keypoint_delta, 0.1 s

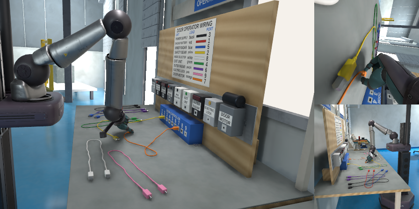R -119 378 1101, 62 61 49, -62 0 78, 11, tips 15 28 124, 16 63 126, 7 45 63, -10 43 56, -22 42 51. Base. Camera 392, 1 21 98, 100 -6 0

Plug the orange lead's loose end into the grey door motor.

R500500500504500496497500504t500497500i499506500m500499506r500498506l500499503 B500500500
